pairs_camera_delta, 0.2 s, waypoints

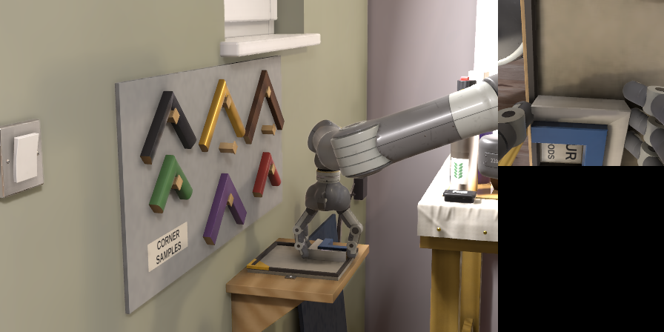R 201 209 2071, 1 98 18, -95 -5 31, 98, tips 0 -61 176, 30 52 178, 0 60 178, -30 59 178. Camera 1517, -2 -98 -18

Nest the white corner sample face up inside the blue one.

position x=+0 y=-1 z=+0 rotation rx=+0.1 ry=+0.0 rz=+0.2 grip=+3 thumb thumb_x=+0 thumb_y=-3 thumb_z=+0 index index_x=+0 index_y=+3 index_z=+0 middle middle_x=+0 middle_y=+2 middle_z=+0 ring ring_x=+0 ring_y=+2 ring_z=+0
